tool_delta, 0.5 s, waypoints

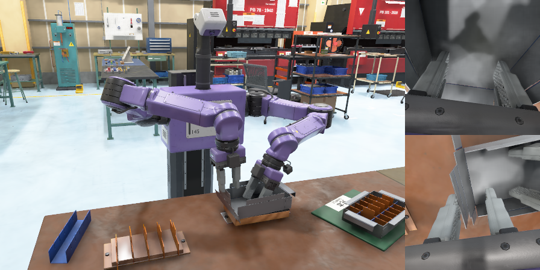R 87 443 842, 8 100 2, 93 -8 36, 37. L 171 512 874, -40 90 -16, 36 0 -93, 62. Base. Camera 560, 1 32 95, 100 -2 0

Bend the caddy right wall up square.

R498508507505500500463 L506500515501502499501 B500500500
